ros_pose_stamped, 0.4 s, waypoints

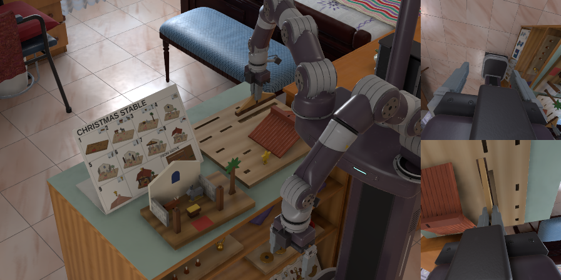R -126 -608 114, -1 0 -100, -3 -100 0, 9. L 508 144 294, 0 0 -100, 0 -100 0, 94. Base. Camera 1380 829 1523, -52 -59 -62, -75 66 0
right_pose: {position: {x: -0.1258, y: -0.6084, z: 0.1137}, orientation: {x: 1.000, y: -0.017, z: -0.003, w: 0.001}}
right_gripper: {position: 0.0092}
left_pose: {position: {x: 0.5083, y: 0.1438, z: 0.2940}, orientation: {x: -1.000, y: 0.000, z: 0.000, w: 0.001}}
left_gripper: {position: 0.0940}
base: {forward: 0.0000, left: 0.0000, turn_left: 0.000}

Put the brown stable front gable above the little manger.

right_pose: {position: {x: 0.0061, y: -0.5613, z: 0.1608}, orientation: {x: 1.000, y: -0.017, z: 0.002, w: 0.000}}
right_gripper: {position: 0.0000}
left_pose: {position: {x: 0.5092, y: 0.1437, z: 0.2935}, orientation: {x: -1.000, y: 0.000, z: 0.000, w: 0.000}}
